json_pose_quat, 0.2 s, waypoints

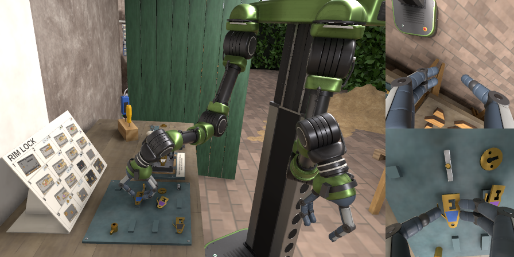R 624 -30 25, 3 -1 -100, -86 50 -3, 29, tips 0 -23 129, 12 23 130, -12 23 131. L 325 469 182, 0 0 -100, -5 100 0, 43, tips 0 31 145, 12 -29 146, -12 -30 146. Base. Camera 859 735 616, -47 -80 -37, -87 48 6
{"right": {"position": [0.624, -0.030, 0.025], "rotation": [0.007, -0.499, 0.866, -0.013], "gripper": 0.029, "thumb": [0.000, -0.023, 0.129], "index": [0.012, 0.023, 0.130], "middle": [-0.012, 0.023, 0.131]}, "left": {"position": [0.325, 0.469, 0.182], "rotation": [0.000, -0.026, 1.000, -0.002], "gripper": 0.043, "thumb": [0.000, 0.031, 0.145], "index": [0.012, -0.029, 0.146], "middle": [-0.012, -0.030, 0.146]}, "base": [0.000, 0.000, 0.000]}

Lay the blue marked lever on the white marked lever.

{"right": {"position": [0.625, -0.030, 0.041], "rotation": [0.010, -0.503, 0.864, -0.015], "gripper": 0.014, "thumb": [0.000, -0.018, 0.127], "index": [0.012, 0.020, 0.129], "middle": [-0.012, 0.020, 0.130]}, "left": {"position": [0.325, 0.468, 0.183], "rotation": [-0.003, -0.028, 1.000, 0.000], "middle": [-0.012, -0.029, 0.146]}}
